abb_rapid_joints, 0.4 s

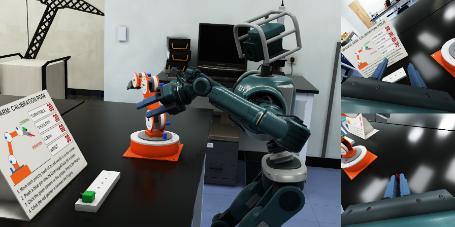R joints 39 64 -20 125 -96 64 1, 469 -206 129, 57 58 -58, 71 -70 1, 11. L joints 95 105 -70 119 -90 50 -30, 442 453 233, 89 -10 -45, -38 -71 -59, 54. Torso joints 345. Base. Camera 198 1745 546, 12 -96 -24, -99 -13 4
T_ROB_R: MoveAbsJ [38.9,64.0,-20.2,124.7,-96.3,64.1,0.7], vmax, fine, tool0;
T_ROB_R: g_MoveTo 10.5;
T_ROB_L: MoveAbsJ [94.9,105.2,-69.6,119.4,-89.8,49.8,-29.5], vmax, fine, tool0;
T_ROB_L: g_MoveTo 54.1;
Set_torso [345.3];
Set_base [0.0,0.0,0.0];

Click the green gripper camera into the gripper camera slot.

T_ROB_R: g_MoveTo 0.4;
T_ROB_L: MoveAbsJ [93.2,105.5,-78.6,104.4,-79.2,40.4,-37.1], vmax, fine, tool0;
